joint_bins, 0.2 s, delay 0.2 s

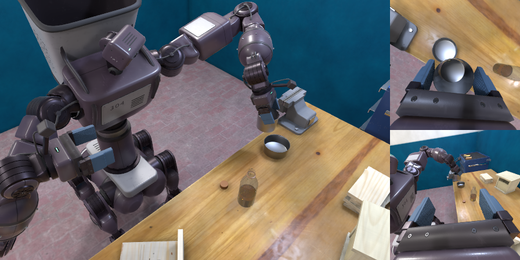R joints 49 55 23 128 -54 67 -23, 509 -224 419, 9 99 -8, 99 -8 6, 94. L joints 78 108 -54 133 -107 72 80, 579 394 214, 43 19 -88, 41 -91 0, 79. Torso joints 140. Camera 1006 -371 895, -55 49 -68, 67 74 0

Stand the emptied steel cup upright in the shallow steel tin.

128 128 128 128 128 128 128 255 121 127 123 127 118 121 132 174 128
